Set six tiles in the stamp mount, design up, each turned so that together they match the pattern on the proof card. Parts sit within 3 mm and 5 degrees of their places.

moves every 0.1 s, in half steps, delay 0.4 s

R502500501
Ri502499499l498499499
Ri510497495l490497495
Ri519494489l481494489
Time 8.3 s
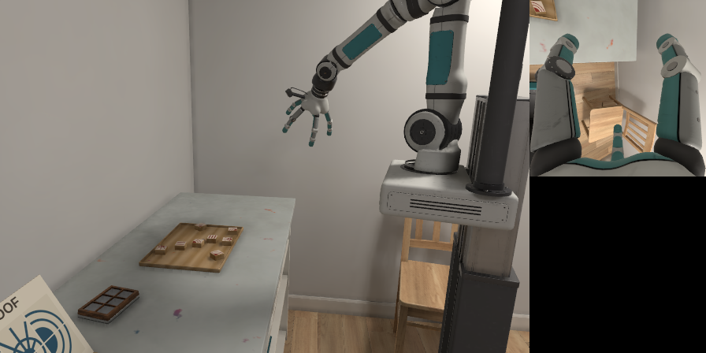C513 R543535610480581556587489547158t500410647i585472647m553573647r447573647l415472647e617437509

Ri518494489l482494489
Ri516495489l484495489
Ri512496491l488496491
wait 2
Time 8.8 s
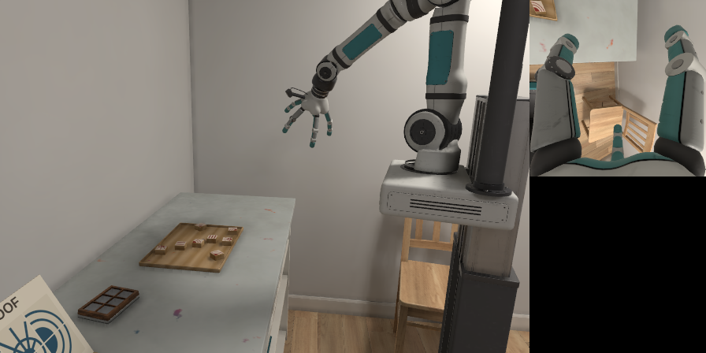C513 R543535610480581556587489547158t500410647i598468640m553573647r447573647l402468640e617437509

R500496500499498502500
R496488500502492507500t500504500m498497500r502497500
R489478502504484512500t500507500m496494500r504494500
R488464509510480514500t500510500m494492500r506492500
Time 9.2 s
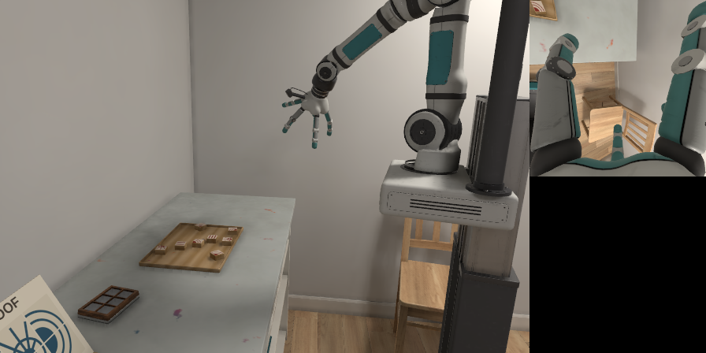C513 R543535610480581556587489547158t500410647i612463629m553573647r447573647l388463629e617437509

R489452517515478518500t500510500m494492500r506492500
R495452519517482517500t500509500m494492500r506492500
R501462520517490511500t500507500m494491500r506491500
R501476513511494506500t500505500m494491500r506491500
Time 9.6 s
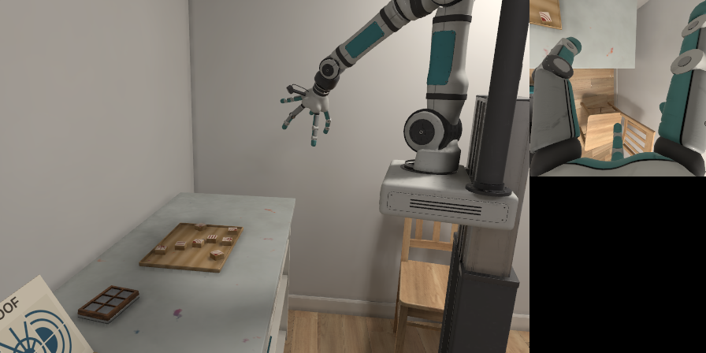C513 R541532610470578555584494554153t500416647i613463629m550568647r450568647l387463629e618438507

R502488507506498502500t500505500m494491500r506491500
Rt500506500m493491500r507491500
Rt500507500m493491500r507491500
Rt500508500m493491500r507491500
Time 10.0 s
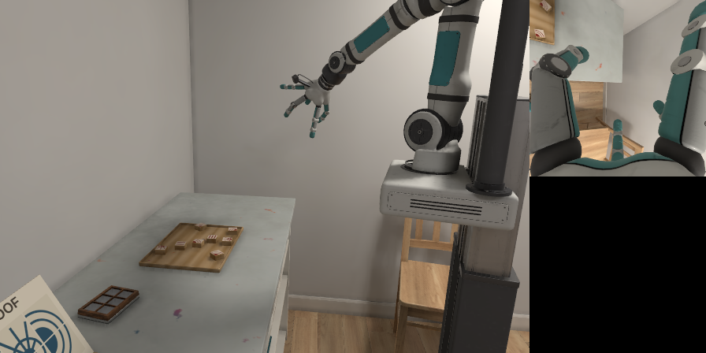C513 R539522614456567560578495563128t500427647i613463629m542558647r458558647l387463629e622438503

Rt500508500m493491500r507491500
Rt500508500m493491500r507491500
Rt500508500m493491497r507491497 B504504504
Rt500509500m493490493r507490493 B512512514
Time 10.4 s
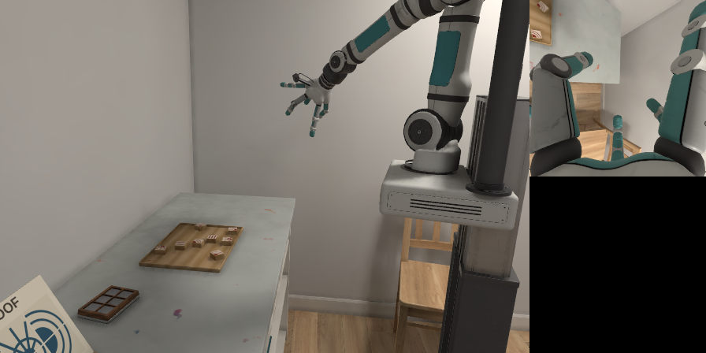C513 R539521615456566561578494563105t500434647i613463629m534547647r466547647l387463629e622438502

Rt500510500m493490490r507490490 B523522525
R491500497t500510499m494491488r506491488 B532531534
Rt500511495m498496494r502496494 B537538541
R497500497500500500500t500511492m498497496r502497496 B539541544
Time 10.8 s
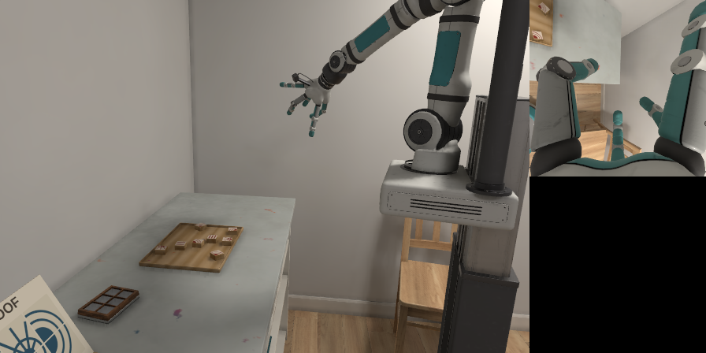C513 R537521613455566560577494564080t500444647i613463629m526536645r474536645l387463629e621438502

Rt500511489 B539540543
Rt500509492m500500499r500500499 B535535539
R503498503t500505499i499501501m498498498r502498498l501501501 B527528532
Rt500498501i500501500m499500499r501500499l500501500 B518519521
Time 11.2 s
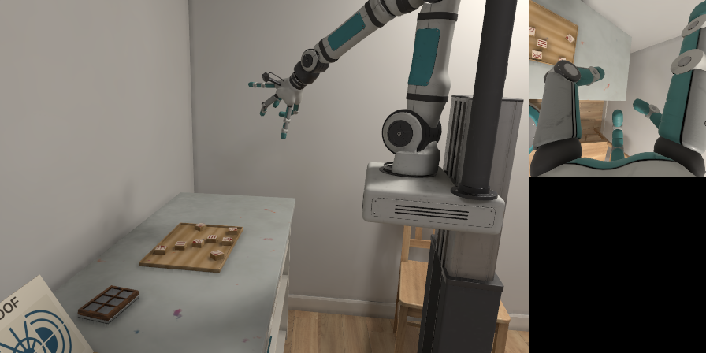C513 R506522594449566555569494572056t500458644i613463629m519526634r481526634l387463629e605438494

Rt500500497i500500499l500500499 B508508509
Rt500500498i500500499m499499500r501499500l500500499
Rt500504498i496501503m498497499r502497499l504501503
Rt500502498i501499499m501500500r499500500l499499499
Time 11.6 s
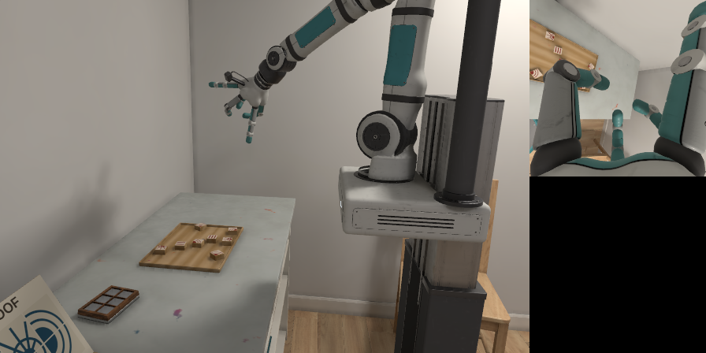C513 R478522571443566549561494579047t500468637i612464630m518525632r482525632l388464630e587438481

Ri501500500l499500500
Ri502499499l498499499
Ri501500499l499500499
hold
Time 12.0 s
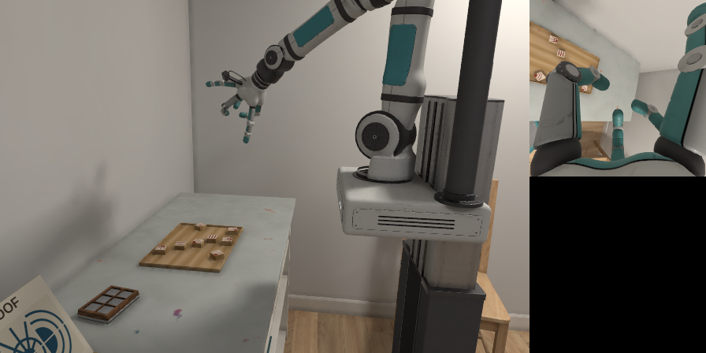C513 R478521570442566549560494579043t500469634i610464631m517524632r483524632l390464631e584438480

hold
R502502501i503499497l497499497
R502508501i504499496l496499496e500508500
R500518500e500520500
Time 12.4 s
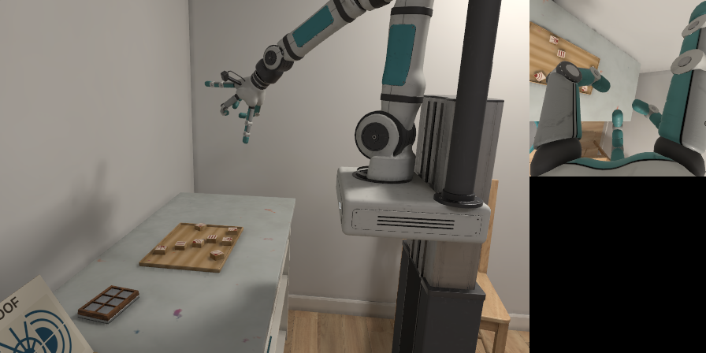C513 R477521569442566549560494579046t500469632i612464630m518525632r482525632l388464630e584438480

R499528502i504499496l496499496e500532500
R501536503e500538500
R502544501e499540502
R502550501e497540503
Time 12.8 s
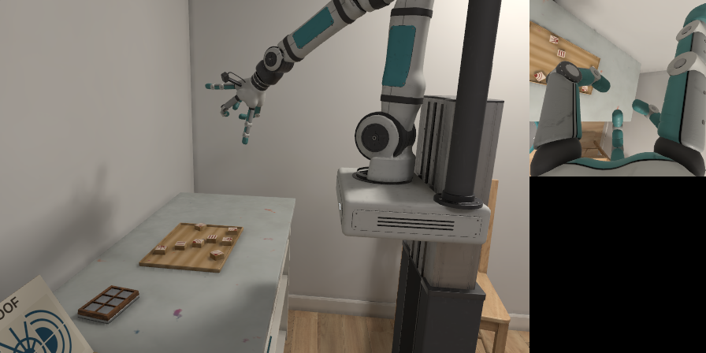C513 R477523569442566549560494579046t500469632i610464632m519525632r482525632l390464632e584439480

R500548500e497540503
R500542500e499540502
R502540501e500540500
R502536501e501540498
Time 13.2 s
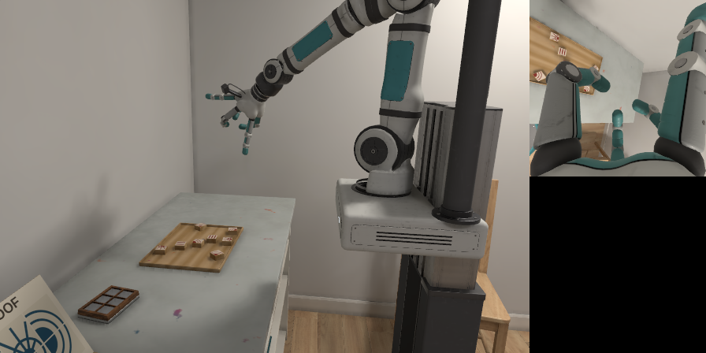C513 R477532570442566549560494579046t500469632i611464631m519525632r482525632l389464631e584446480

R502538501e500540500
R502538501e500540500
R501540503e500540500
R499538502e500540500
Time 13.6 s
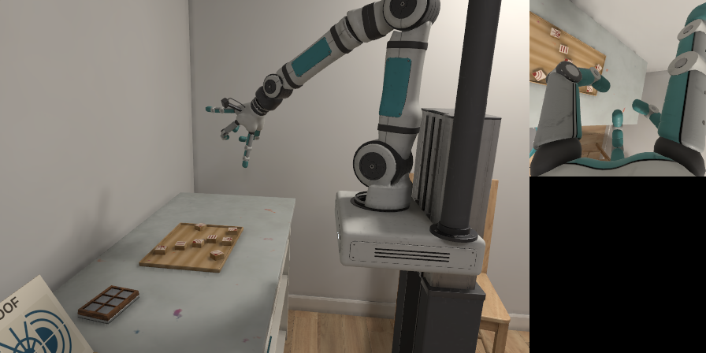C513 R477542569443566549560494579046t500469632i611464631m519525632r481525632l389464631e583455480

R500538500e500540500
R502540501e500540500
R502538501e501540498
R502536501e501540498
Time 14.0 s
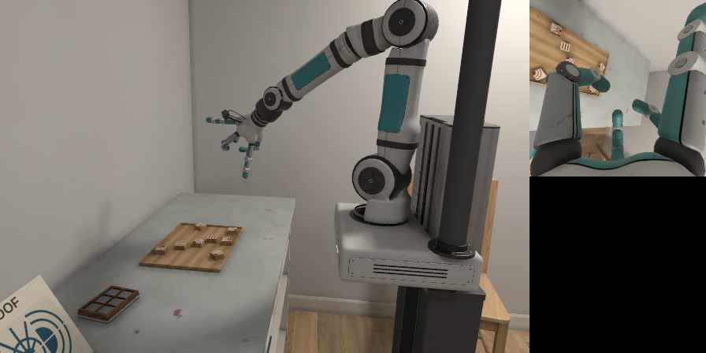C513 R477551570442566549560494579046t500469632i611464631m519525632r481525632l389464631e584464480

R500538500e500540500
R500542500e499540502
R501540503e500540500
R501538503e500540500
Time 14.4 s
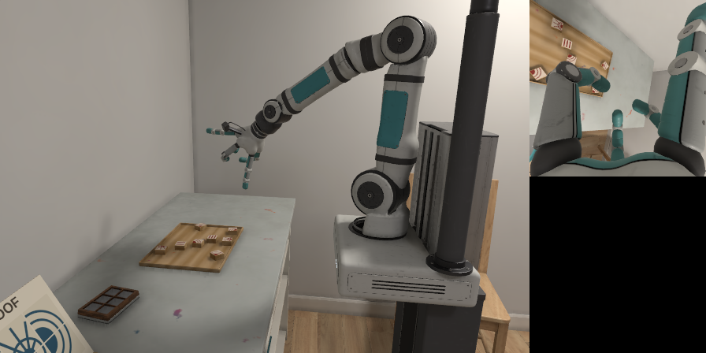C513 R477559570442566549560494579046t500469632i611464631m519525632r481525632l389464631e584473480

R502538501e500540500
R500534500e503540499
R500526500e506542496
R502516501e503528497
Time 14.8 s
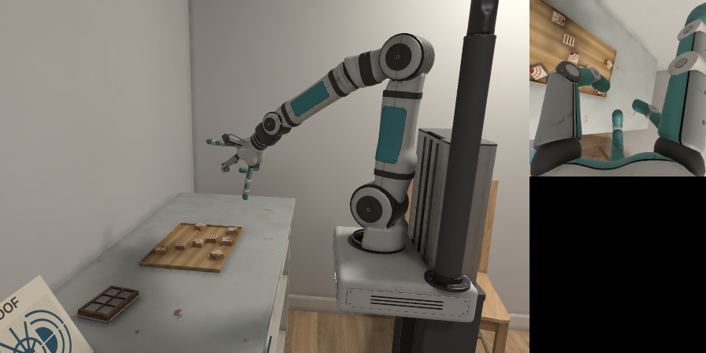C513 R477568570442566549560494579046t500469632i611464631m519525632r481525632l389464631e584482480

R502506501e501510498
hold
hold
R500512511501500498500
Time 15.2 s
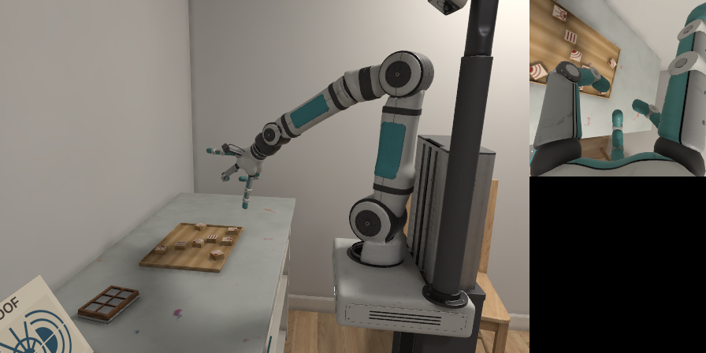C513 R477575569443566549560494579046t500469632i611464631m519525632r481525632l389464631e584491480

R497526525502500494500
R496548541504492482500
R496566552503484469500
R496576556500478460500
R495580554496474454500
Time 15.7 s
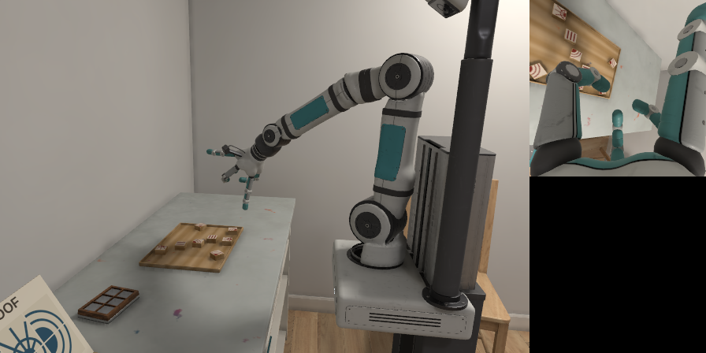C513 R477577570443566549560494579046t500469632i611464631m519525632r481525632l389464631e583492480

R495580549489472453500
R495578547484470456500
R496578545487468461500
R497580544487468465500
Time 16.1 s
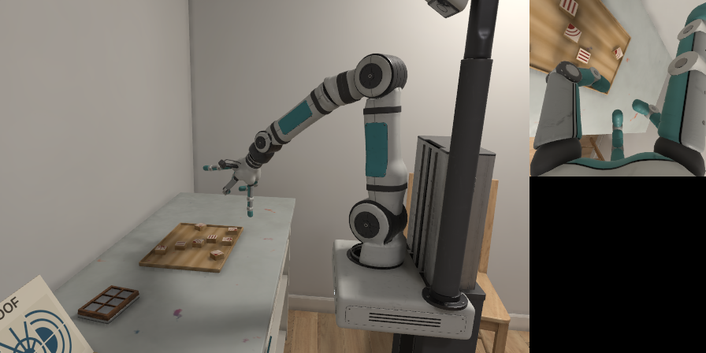C513 R476590581453576544549481585046t500469632i611464631m519525632r481525632l389464631e570492492

R498572535482472468500
R499560527477476470500
R499540519477486475500
R500526511480496480500
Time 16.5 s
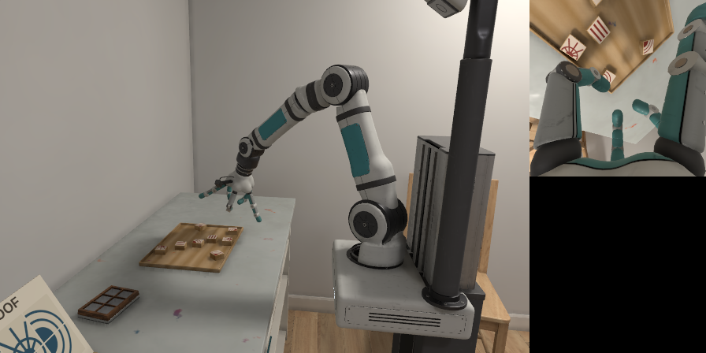C513 R476609591473592527519477595046t500469632i611464631m519525632r481525632l389464631e553499511

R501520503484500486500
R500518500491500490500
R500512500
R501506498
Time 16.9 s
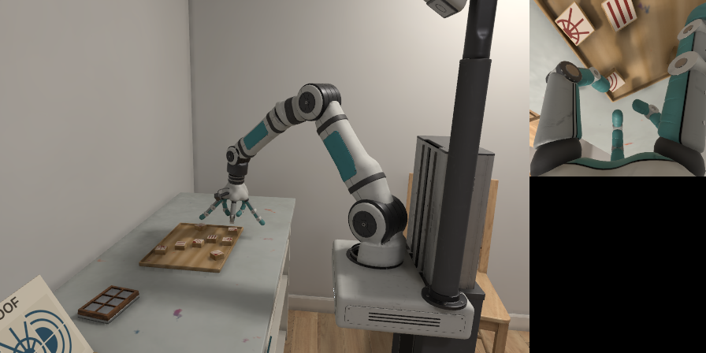C513 R475623597492599508498491600046t500469632i611464631m519525632r481525632l389464631e540510526

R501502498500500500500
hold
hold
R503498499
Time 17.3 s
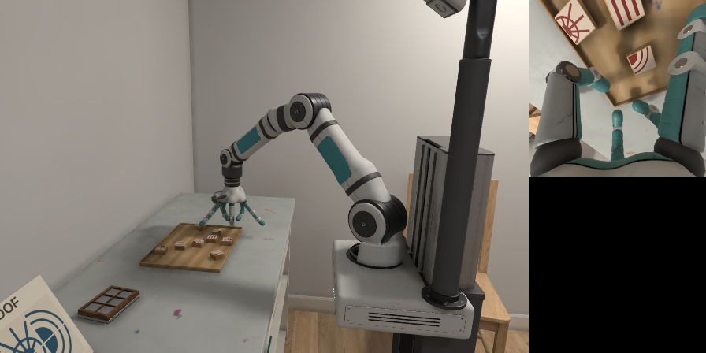C513 R475627597501600500497500600046t500469632i611464631m519525632r481525632l389464631e536516531

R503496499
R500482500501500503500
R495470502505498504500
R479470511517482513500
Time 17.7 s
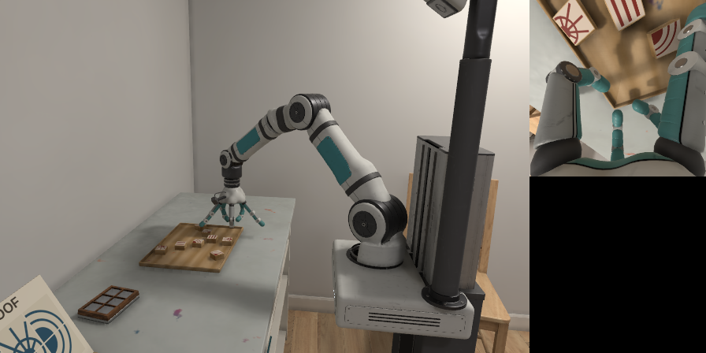C513 R475627597501600500497500600046t500469632i611464631m519525632r481525632l389464631e536516531

R462476518528464521500
R450484514531446520500
R445490505528434510500
R444496495522428499500
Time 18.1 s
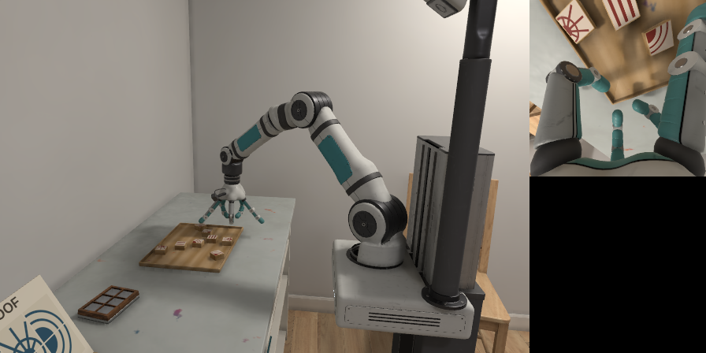C513 R474623598498600504495496600046t500469632i611464631m519525632r481525632l389464631e537515530

R447496489518426492500
R450500484513424488500
R456500482510426484500
R465504474503430480500
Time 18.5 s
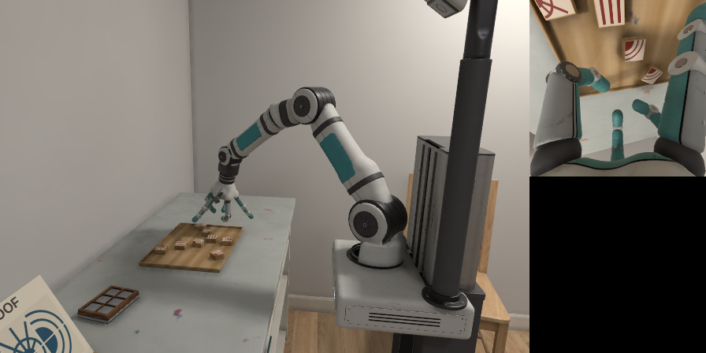C513 R462621601482596519455474585046t500469632i611464631m519525632r481525632l389464631e538512526

R474504471494436475500
R489508472486452474500
R503512475483468477500
R509516482485484484500
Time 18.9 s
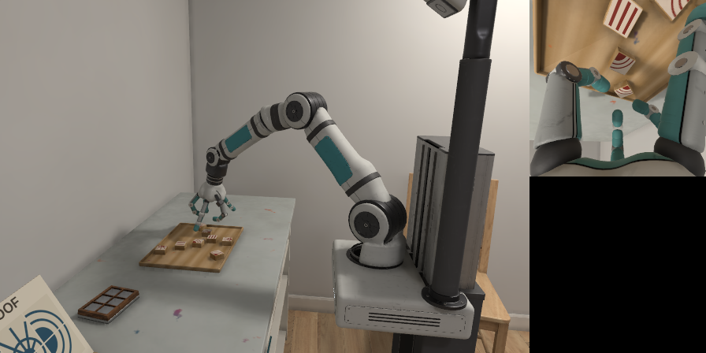C513 R451621597482597517414476544046t500469632i611464631m519525632r481525632l389464631e532515526

R509518488491496490500
R507514494495500496500
R503508497
hold
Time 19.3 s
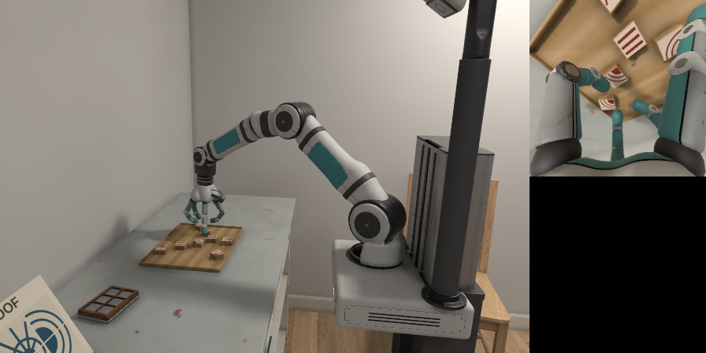C513 R450624591496600503401496514046t500469632i611464631m519525632r481525632l389464631e525522529

hold
R502498501
hold
hold
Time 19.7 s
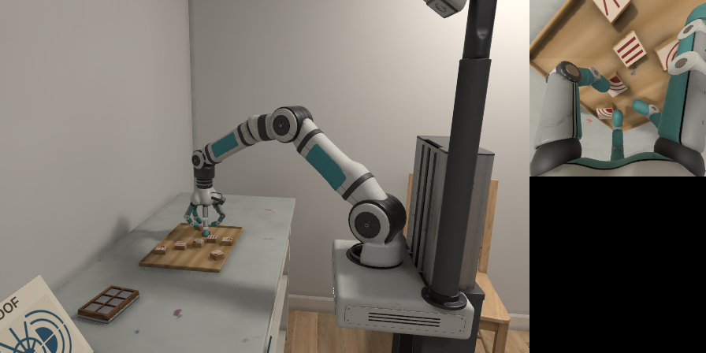C513 R450627590499600500401499514046t500469632i611464631m519525632r481525632l389464631e524525530

hold
R503496499
R503496497
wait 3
R502504501501500498500
R504512501
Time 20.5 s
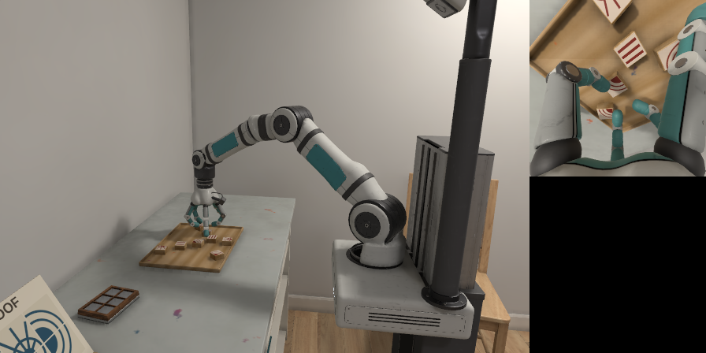C513 R451626590499600500401499514046t500469632i611464631m519525632r481525632l389464631e524525530

R502518501
R502520501
R503516499
R503512499i501499498m499499500r501499500l499499498
R503508499t500503500m497497500r503497500
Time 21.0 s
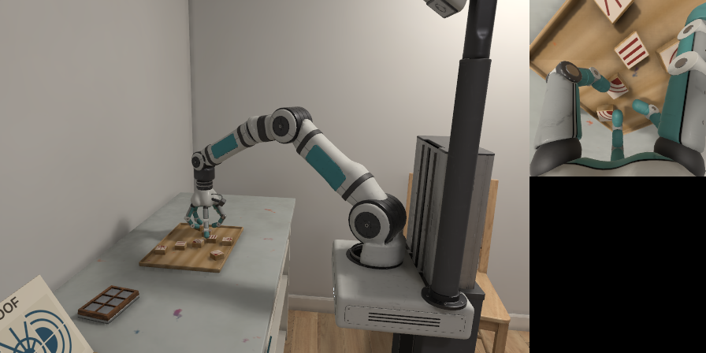C513 R451628591500600500401500514046t500469632i611464631m519525632r481525632l389464631e523526530

R502504501
Rm497496500r503497500
Rt500503500m497496500r503496500
Rt500505500
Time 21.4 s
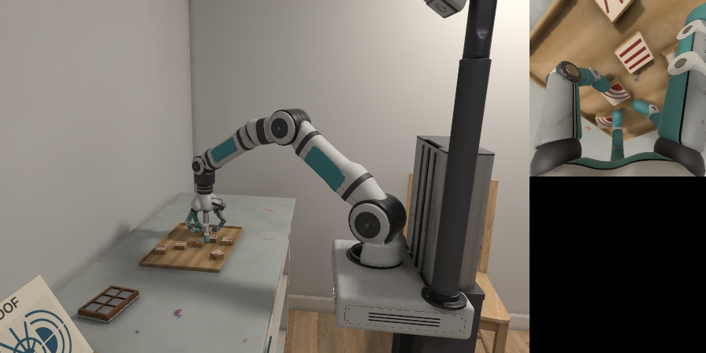C513 R451632591500600500401500514045t500469632i610464631m518525632r482525632l390464632e522527531

Rm497496500r502496500
R501494498t500499500m501500500r499500500
R501490498t500501498i503499497m499498498r501498498l497499497
R503484499t500503497i500500499m499497497r502497497l500500499
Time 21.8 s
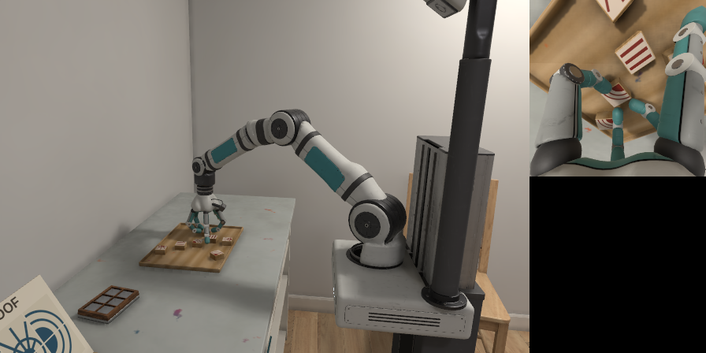C513 R451633591500600500401500514035t500473632i609465633m515520632r485521632l391465633e522528532

R503480499i497501502m499498499r502498499l503501502
R503480499t500504498i497501503l503501503
R501482498i498501502l502501502
Rm498497499r500497499
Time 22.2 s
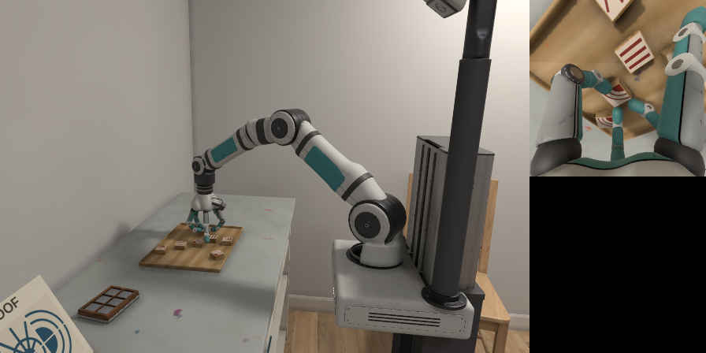C513 R451631591500600500401500514034t500473632i608465633m514520632r486520632l392465633e522527531

Ri499500501l501500501
R503498499
hold
R502494501
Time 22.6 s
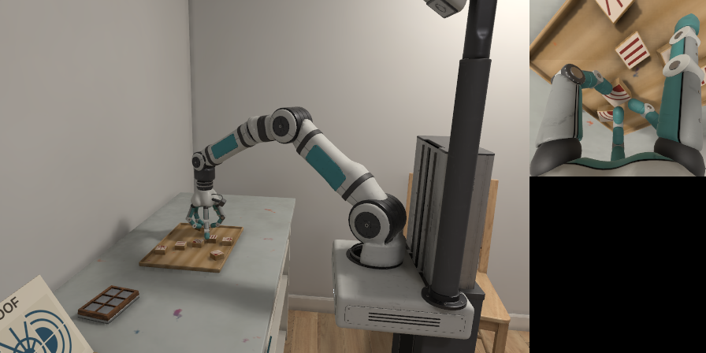C513 R451628591500600500401500514033t500474632i604466637m514520633r487520632l396466637e523526531

R499482502501500503500
R493466502506500507500
R474450507518498521500
R452442508529496536500m500496498
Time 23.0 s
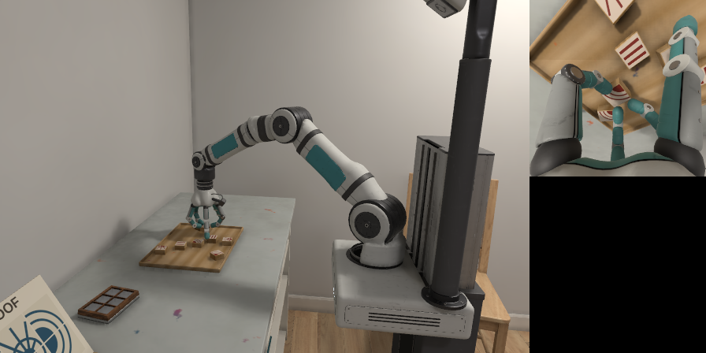C513 R451628591500600500401500514033t500474632i602467638m513520633r486520632l398467638e523526531

R433446490535492545500
R421456467538488548500
R417464442533484544500
R418470421527480537500
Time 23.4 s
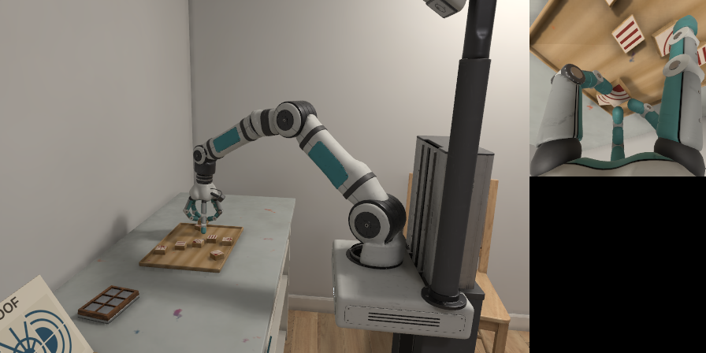C513 R446620593488599509402487513033t500474632i602466638m513520633r486520632l398466638e526521528

R424476406523474530500
R430480395520470520500
R436482389517466511500
R441488387517464506500
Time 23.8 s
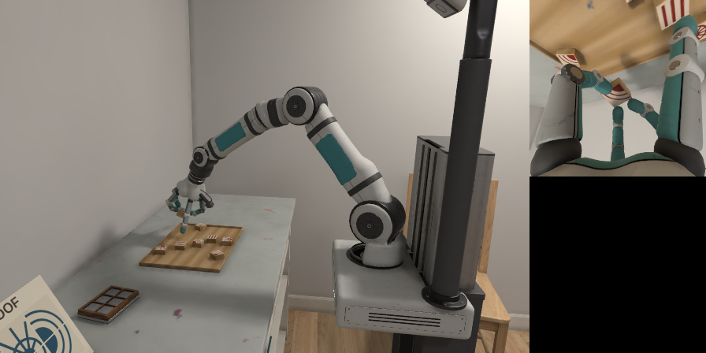C513 R430611586459587528409458498033t500474633i602466638m514520633r487520632l398466638e531511517

R445488384516462502500
R450490381518462498500
R452492382518462498500
R454496381516460497500
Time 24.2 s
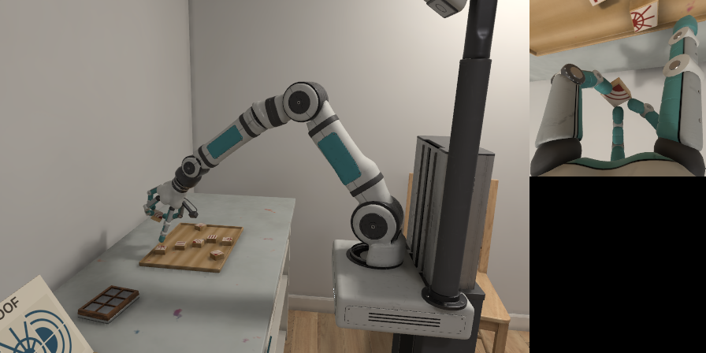C513 R412606561438573529422447468033t500474633i602466638m514520633r487520632l398466638e531508508

R456498382516462497500r499497499
R456498382517462495500
R459500379515462495500
R464502378514464492500
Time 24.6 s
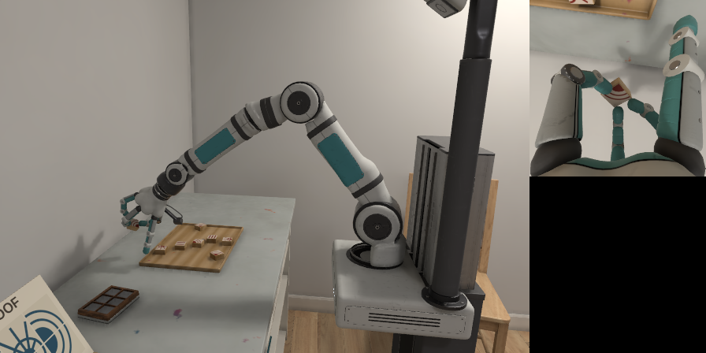C513 R400605535432571520435454440033t500474633i602466638m514519633r487520632l398466638e528508500

R472506379509468486500
R478510379506470483500
R488514381503474474500
R501518387500480464500
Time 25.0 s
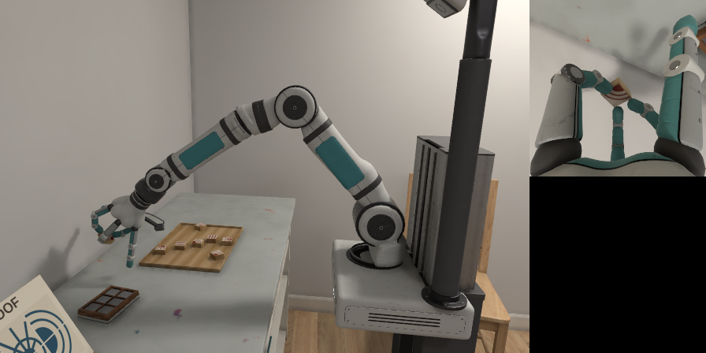C513 R390605508431572509454465418033t500474633i602466638m513519633r486519632l398466638e523510493

R517524402497484456500
R530530419496484452500
R536534447496488454500
R538538471495492462500
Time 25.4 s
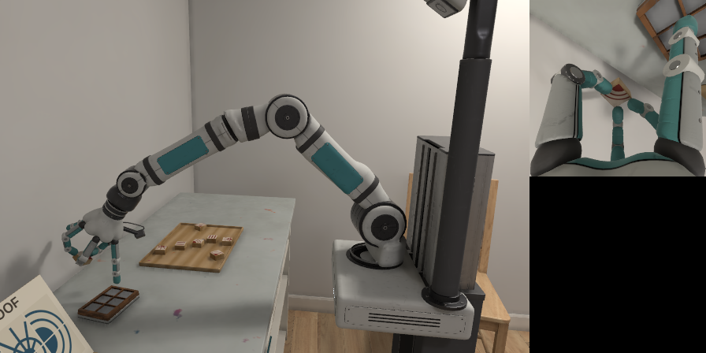C513 R386608481444583499467477409033t500474633i602466638m513519633r486519632l398466638e517516485

R529536489496496475500m501496498r499497499
R517530500499500487500
R509518503
R505508504
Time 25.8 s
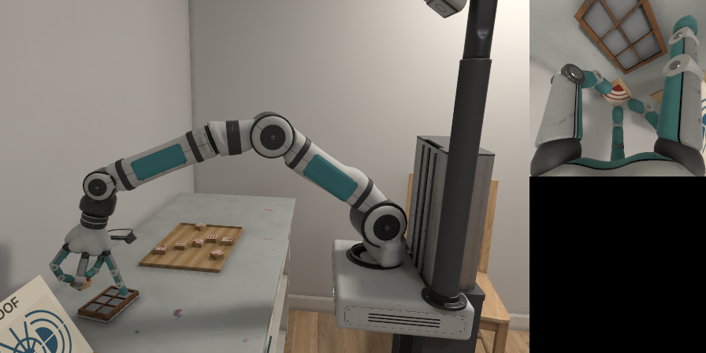C513 R394616465476597493470486406033t500474633i602466638m514519633r486519632l398466638e507526479

hold
hold
R502498501
hold
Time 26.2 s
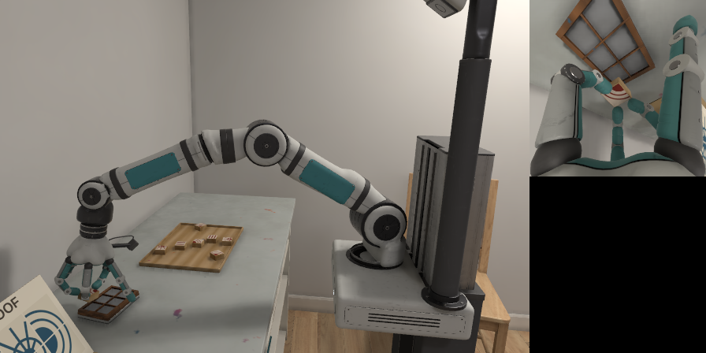C513 R397622464485598492469487406033t500473633i602466638m514519632r486519632l398466638e504531479

hold
R506502507503500499500
R511508510505500498500t500505497m501497499
R510510508
R506508502
R502510501
R502512501
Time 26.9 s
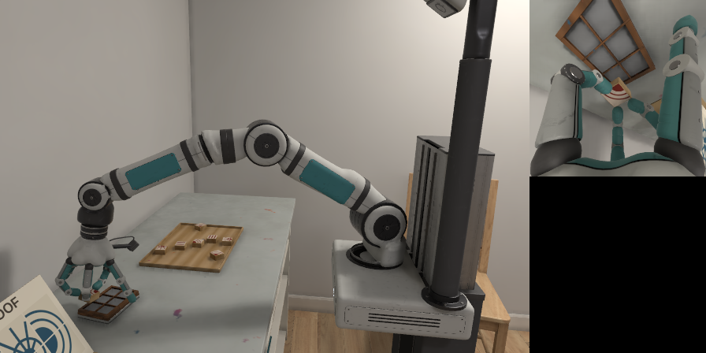C513 R397623464485599493469488406033t500473633i602466638m514519632r486519632l398466638e504531479

R502510501
R503508503
R503504503
hold
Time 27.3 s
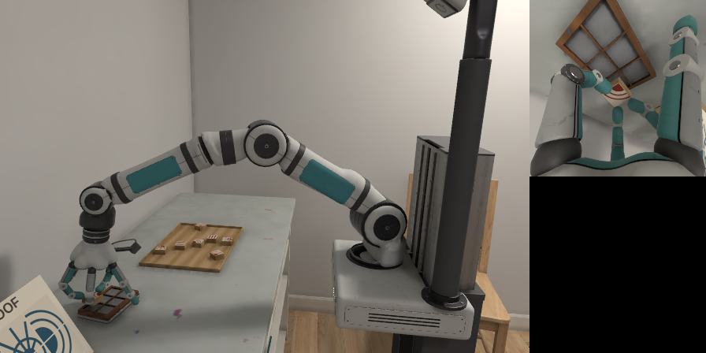C513 R398626465486599494469490405033t500473633i602466638m514519632r486519632l398466638e504531478

R504500501
R506500502t500504498m501498500r499498500
R503500503500500494500t500501499m500499500r500499500
R501500503500500489500t500499500m500500499r500501500
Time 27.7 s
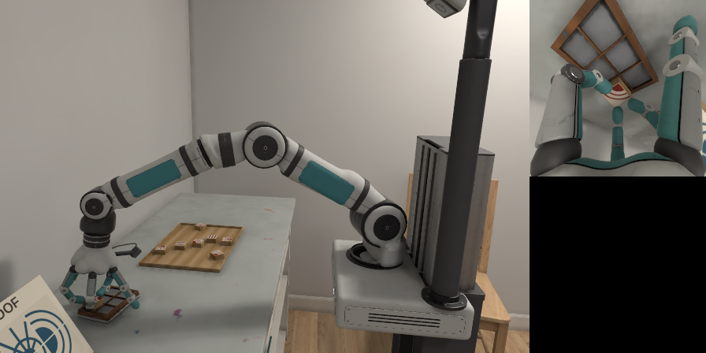C513 R398628465486599494469490405033t500473633i602466638m514519632r486519632l398466638e503532478

R499504502499500487500m500500499
R499502502500500489500t500498500m501501499r499501499
R499500502500500494500t500498500m501502500r499501500
Rt500496500m502503500r498503500
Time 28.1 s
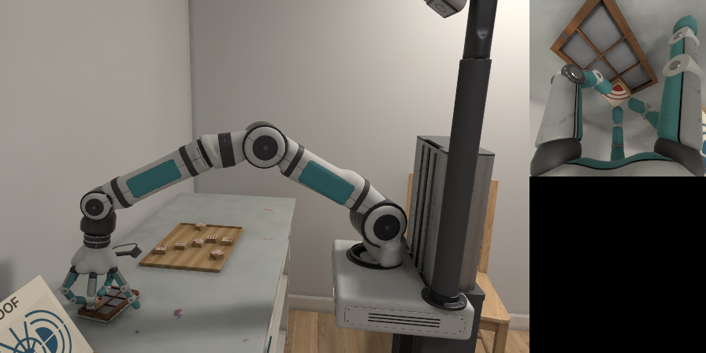C513 R399629465488599494469491405034t500474633i602466638m514520633r485520633l398466638e503533478

Ri503499497m503505500r497504500l497499497
Ri507498495r497504500l493498495
Ri508498494l492498494
Ri507498494l493498494
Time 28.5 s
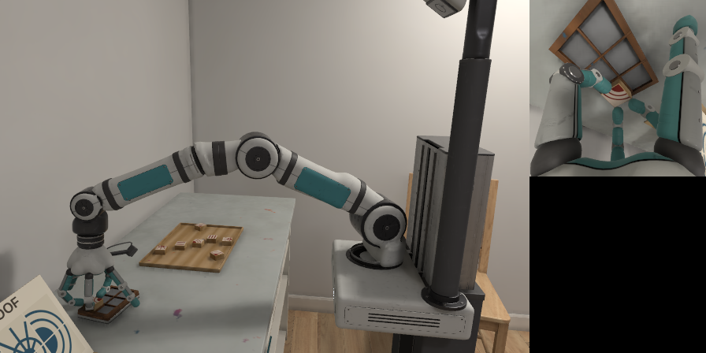C513 R398629465495600494468493405036t500472633i602466638m515520632r485521632l398466638e499538478

Ri505499496l495499496
R503498503i503499497l497499497
hold
hold
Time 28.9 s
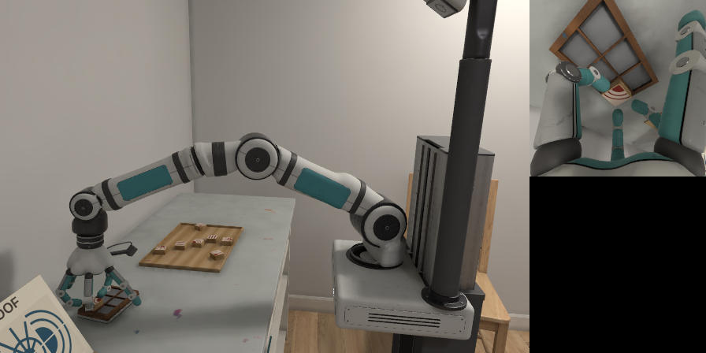C513 R398629465495600494468493405045t500469633i608465634m518525632r482525632l392465634e499539478

hold
R499480502499500502500i503499497l497499497
R491462501500502506500
R466444505500508523500
R444438514498516540500
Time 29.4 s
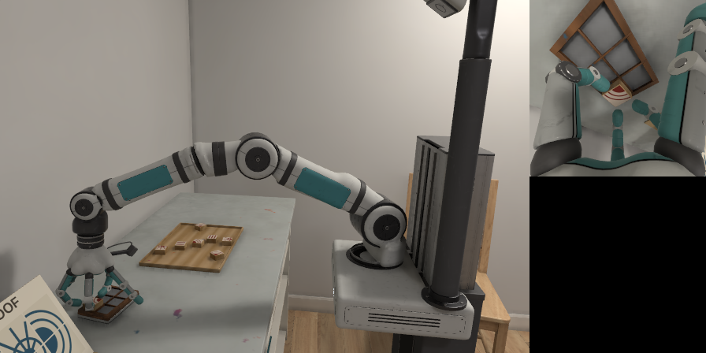C513 R398629465495600494468493405046t500469633i611464631m518525632r482525633l389464631e499539479

R438442535495532549500
R441452555490546552500
R452460574482554549500
R466468588475558544500
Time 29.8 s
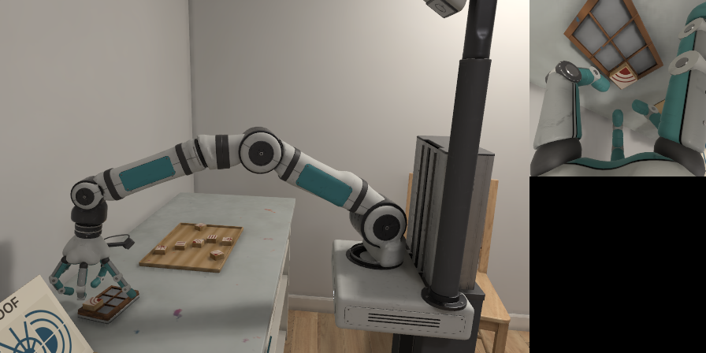C513 R392621466483598494465488407046t500469633i612464630m518525632r482525633l388464630e501535479

R481474599471558538500
R492476608469558531500
R503480614467556526500
R511482615465556521500
